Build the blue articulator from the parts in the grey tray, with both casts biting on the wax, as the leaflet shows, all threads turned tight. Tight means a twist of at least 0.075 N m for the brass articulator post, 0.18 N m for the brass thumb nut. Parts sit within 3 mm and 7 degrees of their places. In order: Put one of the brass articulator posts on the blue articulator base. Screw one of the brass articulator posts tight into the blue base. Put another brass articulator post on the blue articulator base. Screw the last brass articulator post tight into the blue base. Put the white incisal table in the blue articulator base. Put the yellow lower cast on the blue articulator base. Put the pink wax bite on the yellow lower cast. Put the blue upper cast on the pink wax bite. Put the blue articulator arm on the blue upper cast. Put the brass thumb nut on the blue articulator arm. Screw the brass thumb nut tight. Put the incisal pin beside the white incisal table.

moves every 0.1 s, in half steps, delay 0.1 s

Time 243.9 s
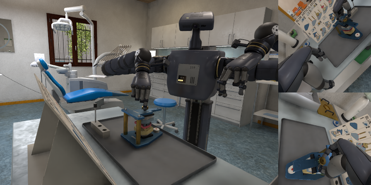C512 R507547415500600499497499400014t516527624i515566625m506545570r490542561l478541556e457517500 L580526393501600500593500536068t515495625i524412625m506412626r490460566l478461559e677507404

Rt499499500i500501500
Ri501500500
Rt499500500i500501500
Rm500499503r500499503l500499501
Rm500499504r500498504l501498504
Ri500498500r500498504
Rt500504501i500495500
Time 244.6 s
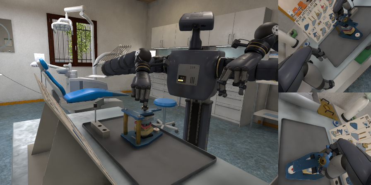C512 R507547415500600499497499400016t515525624i515569625m506544572r491541564l478540557e457517500 L580526393500600500593500536068t515495625i524412625m506412626r490460566l478461559e677507404

Ri500495500
Rt500504500i500495500
Rt499501500
Rt500506498i501494498
Rt501513496i502488496m500500497r500500497l500500498
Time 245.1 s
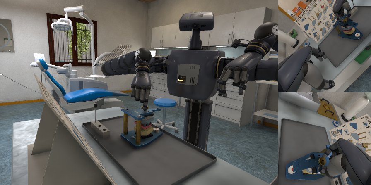C512 R507547415500600499497499400012t515527625i515565626m507543574r491540566l479539559e457517500 L580526393500600500593500536068t515495625i524412625m506412626r490460566l478461559e677507404

Rt502519494i503483494
Rm500500497l501500497
Rt501517495m500500497r500500497
Rm500500497l501500498
